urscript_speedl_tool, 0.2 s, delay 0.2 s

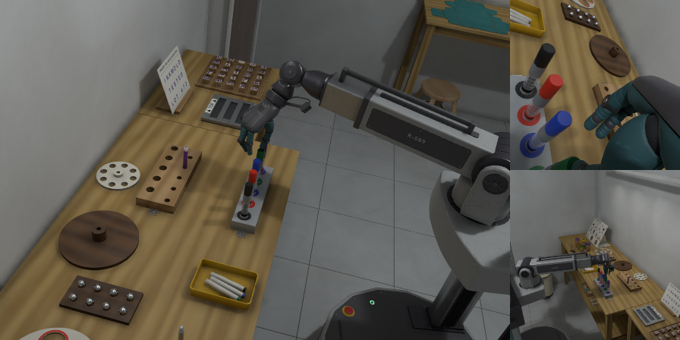R 112 854 1164, 2 100 1, -82 2 -57, 33, tips 15 23 123, 24 71 123, 6 72 123, -9 31 78, -18 32 70. Camera 1021, 8 62 78, 99 -13 0

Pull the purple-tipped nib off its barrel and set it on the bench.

speedl(in_tool([-0.074, -0.143, 0.017, 0.00, 0.00, 0.00]), a=5)
rq_move(140)
set_thumb([0.000, -0.006, -0.002])
set_index([0.000, 0.015, 0.000])
set_middle([0.000, 0.010, 0.000])
set_ring([0.000, 0.000, 0.000])
set_little([0.000, 0.000, 0.000])
